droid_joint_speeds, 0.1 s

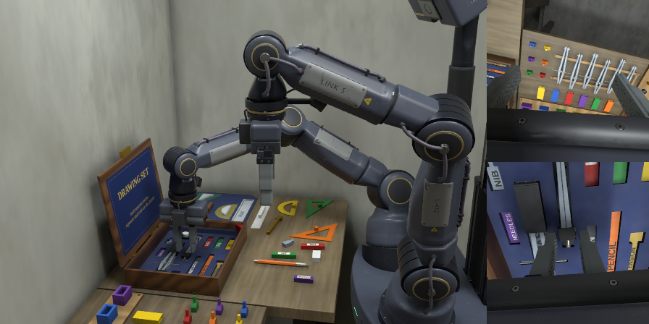R joints -10 59 28 54 -42 83 -44, 595 -25 40, 0 0 -100, -99 14 0, 26. L joints -4 5 4 62 -22 114 -1, 375 322 344, 0 0 -100, 0 100 0, 110. Torso joints 333. Base. Camera 341 1212 695, 8 -94 -33, -100 -8 -3

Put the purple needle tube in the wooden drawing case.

[0.11, -0.32, 0.34, 0.49, -0.05, -0.01, 0.19, 0.76, 0.00, 0.00, 0.00, 0.00, 0.00, 0.00, 0.00, 0.00, 0.000, 0.000, 0.000, 0.00]
